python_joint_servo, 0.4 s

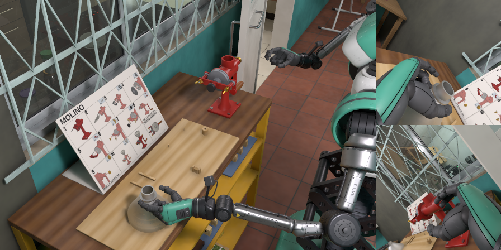R joints 3 112 -37 126 76 58 81, 429 -244 208, 26 96 -1, 91 -25 34, 46, tips 15 16 124, 24 77 125, 6 78 125, -10 40 66, -21 39 60. L joints -1 45 22 93 31 -18 98, 578 562 117, 93 -34 -17, -34 -94 0, 46, tips 15 -5 124, 15 -88 125, 6 -43 74, -10 -40 66, -21 -39 60. Torso joints 239. Base. Camera 140 1250 1024, 33 -71 -62, -91 -42 0
right.servo_j([0.053, 1.958, -0.646, 2.194, 1.320, 1.016, 1.408])
right.gripper.move(0.046)
right.move_thumb(0.015, 0.016, 0.124)
right.move_index(0.024, 0.077, 0.125)
right.move_middle(0.006, 0.078, 0.125)
right.move_ring(-0.010, 0.040, 0.066)
right.move_little(-0.021, 0.039, 0.060)
left.servo_j([-0.014, 0.780, 0.379, 1.622, 0.548, -0.307, 1.708])
left.gripper.move(0.046)
left.move_thumb(0.015, -0.005, 0.124)
left.move_index(0.015, -0.088, 0.125)
left.move_middle(0.006, -0.043, 0.074)
left.move_ring(-0.010, -0.040, 0.066)
left.move_little(-0.021, -0.039, 0.060)
torso.move(0.239)
base.move(0.000, 0.000, 0.000)

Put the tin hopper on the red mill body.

right.move_middle(0.006, 0.077, 0.125)
right.move_little(-0.021, 0.039, 0.059)
left.servo_j([0.072, 0.755, 0.323, 1.573, 0.514, -0.312, 1.695])
